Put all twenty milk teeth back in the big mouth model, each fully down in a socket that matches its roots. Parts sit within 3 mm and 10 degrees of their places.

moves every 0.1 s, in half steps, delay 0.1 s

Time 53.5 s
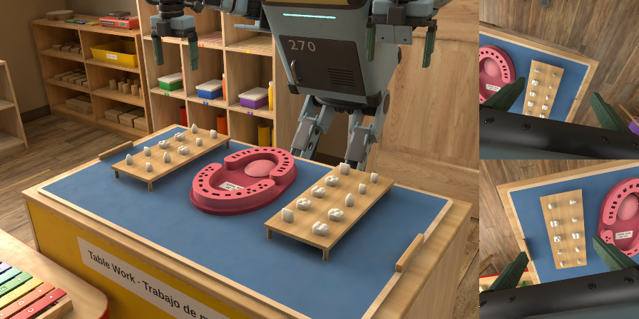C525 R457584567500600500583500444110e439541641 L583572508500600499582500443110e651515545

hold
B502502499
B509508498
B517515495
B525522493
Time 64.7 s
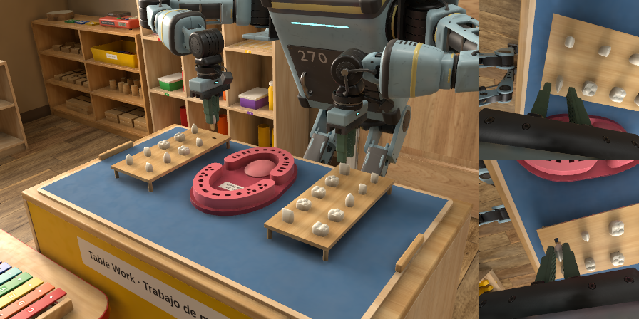C525 R477622564501600500435501424012e435555626 L557627506500600499439499421028e630569481

R494486386500530500500e525484405
R494490380500532502500
R494494378498532502500
R492498378498532502500
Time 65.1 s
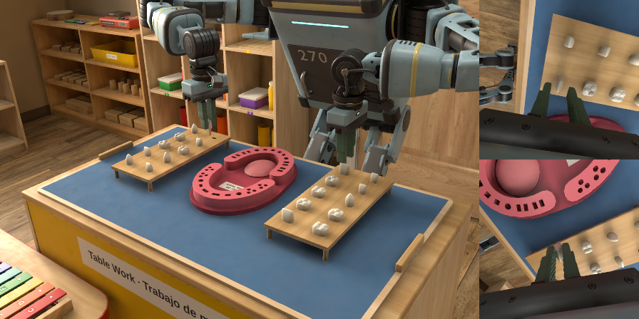C525 R476619539501600501419501441012e442553605 L557627506500600499439499421028e630569481

R492502376498534500500
R492504380498534500500
R492506388498530502500
R495510400498526502500
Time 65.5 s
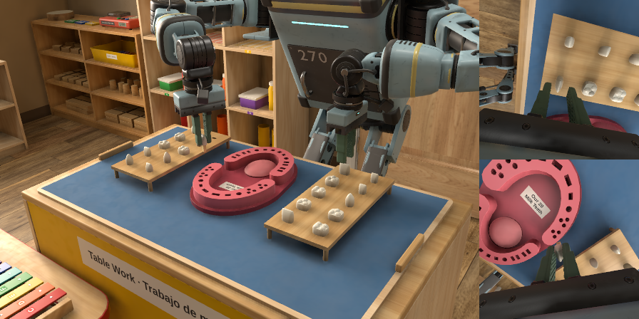C525 R475619513501600501407501463012e456556584 L557627506500600499439499421028e630569481

R495512422498520502500
R494512450498514502500
R495508476
hold
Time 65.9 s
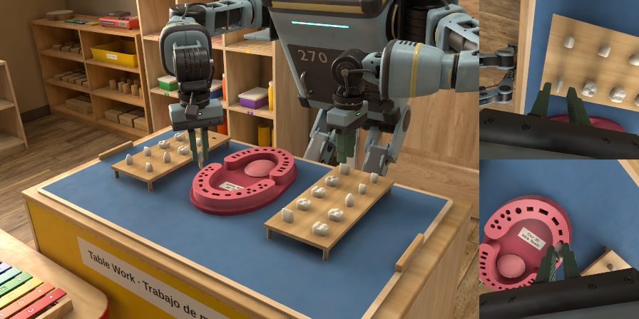C525 R474621498500600500403500476012e466559574 L557627506500600499439499421028e630569481

hold
R500518500 L500510500
R500536500498500500500 L500522500
R500546500 L500528498
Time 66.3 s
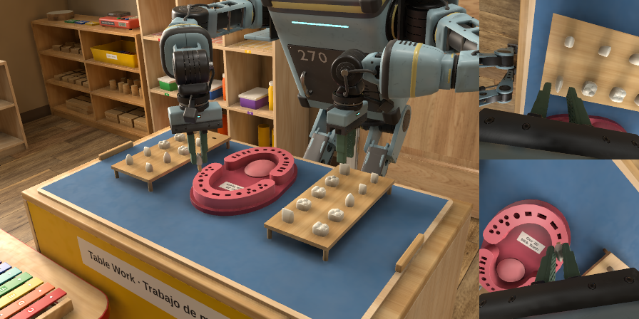C525 R474624498500600500403500476012e466561574 L557629506500600499439499421028e630570481

R498546500 L500526500
R500542498 L500524500
R500534500 L500520500
R500524500 L500514500
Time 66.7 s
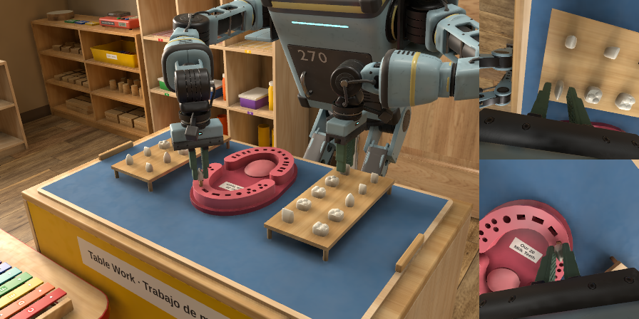C525 R474633497500600499403500476012e467566574 L557634506500600499439499421028e630573481

R500518500500500500510 L500510500500500500480
R500508500500500500509
hold
hold
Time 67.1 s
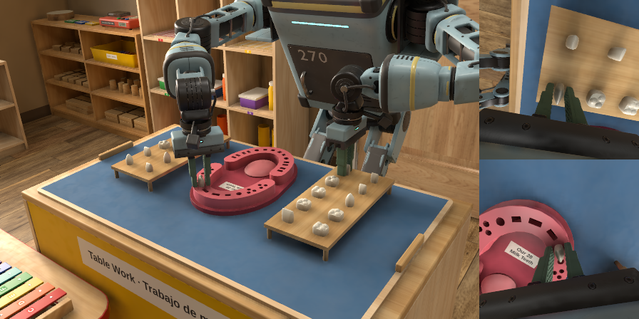C525 R474636497500600499403500476021e467567574 L557636506500600499439499421013e630574481

R500498500 L500498500
R500484500 L500486500
R500468500 L500470500
R500458500 L500458500e498476496
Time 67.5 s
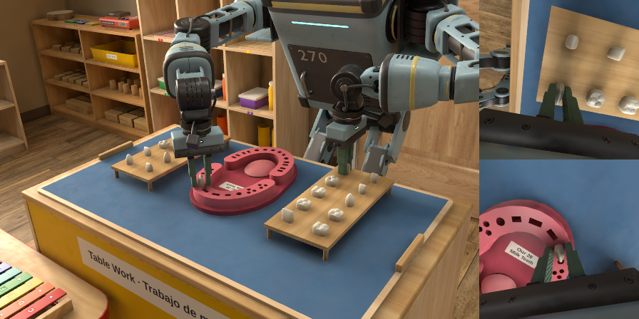C525 R474634497500600499403500476021e467565574 L557634506500600499439500421013e630572481

R500456502500500500507e492470504 L498452500e498470496
R498462512500498500500 L486450496500498500500
R497474524500492500500 L470454491500496500500
R496488546502484498500 L441468484500494500500
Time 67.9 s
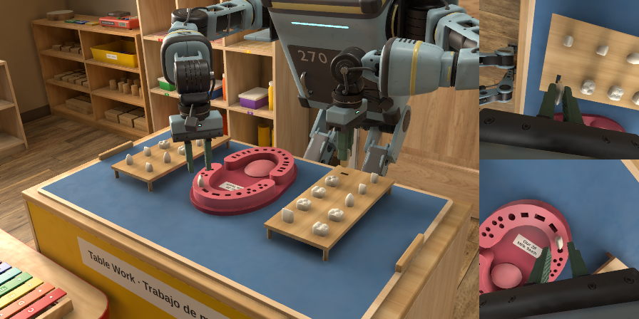C525 R474625499500600499403499474028e463560577 L555623506500600499440499420013e627567480

R494494566500478500500 L415478477500492500500
R491498578500476500500 L399484473500490500500
R491498584502474500500 L393488472498490500500
R493500586502472500500 L391494472498490500500e400494511
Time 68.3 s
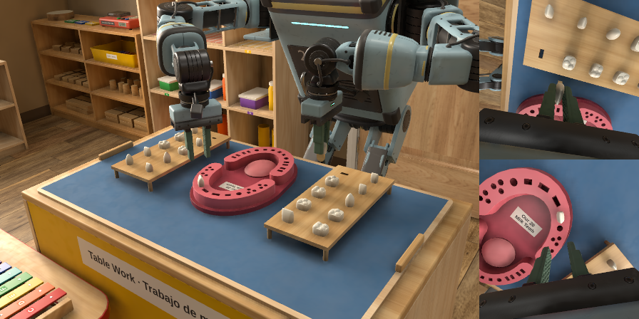C525 R472624514500600499409499459028e450557591 L536618501500600500445500416013e608566480

R493500584502472500500 L393498472500490502500e403492517
R493500586502472498500 L393498470500488502500e407494523
R493500586502472498500 L391498470498488502500e403496531
R491504586502472500500 L389502470498488502500e397500542
